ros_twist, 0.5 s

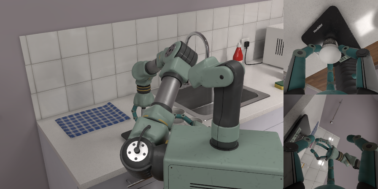R 414 191 130, 5 100 1, 0 -1 100, 95, tips 0 -55 147, 48 28 146, -48 28 146. L 530 315 91, 0 0 -100, 62 -79 0, 56, tips 0 31 145, 29 -19 146, -35 -22 146. Camera -634 41 735, 89 22 -39, 22 -97 -4

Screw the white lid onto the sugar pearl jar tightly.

right_twist: {linear: {x: 0.001, y: 0.000, z: 0.000}, angular: {x: 0.00, y: 0.00, z: 0.00}}
right_gripper: {position: 0.095}
right_thumb: {thumb_x: 0.000, thumb_y: 0.000, thumb_z: 0.000}
right_index: {index_x: 0.000, index_y: 0.000, index_z: 0.000}
right_middle: {middle_x: 0.000, middle_y: 0.000, middle_z: 0.000}
left_twist: {linear: {x: 0.001, y: 0.000, z: 0.027}, angular: {x: 0.00, y: 0.00, z: 0.00}}
left_gripper: {position: 0.075}
left_thumb: {thumb_x: 0.000, thumb_y: 0.051, thumb_z: 0.010}
left_index: {index_x: 0.059, index_y: -0.028, index_z: 0.015}
left_middle: {middle_x: -0.061, middle_y: -0.031, middle_z: 0.013}
